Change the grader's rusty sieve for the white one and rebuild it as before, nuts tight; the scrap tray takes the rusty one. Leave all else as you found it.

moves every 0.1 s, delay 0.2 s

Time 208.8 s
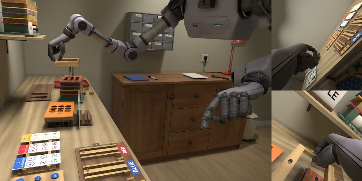C515 R402541517499600500403499476001t514537624i521554626m505554625r488543556l472540551e495526550 L558554365483585451588536532000t532422594i526390621m505460564r489462559l473464554e654541437

R509523451500498500500
R509525453500498500500
R509528453
R508529453500499500500
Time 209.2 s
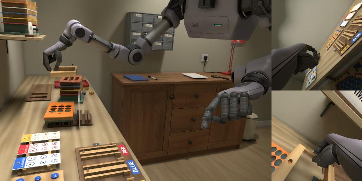C515 R406550495500600500404500474001t514537624i521554626m505554625r488543556l472540551e500528532 L558554365483585451588536532000t532422594i526390621m505460564r489462559l473464554e654541437

R507530455500498500500
R508531455
R507531461
R504530473500499500500
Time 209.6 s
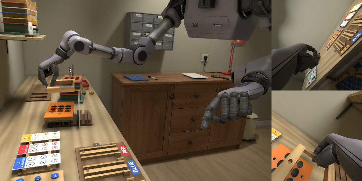C515 R409564475500600501404500472001t514537624i521554626m505554625r488543556l472540551e504525517 L558554365483585451588536532000t532422594i526390621m505460564r489462559l473464554e654541437

R502524486t509543473
R500511496
R500503500
hold
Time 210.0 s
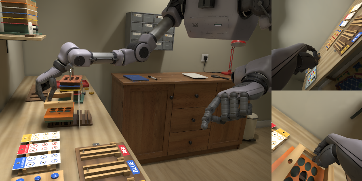C515 R410573467500600501404500471001t515537624i521554626m505553625r488543556l472540551e504522512 L558554365483585451588536532000t532422594i526390621m505460564r489462559l473464554e654541437

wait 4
R499499501
hold
hold
R500500500
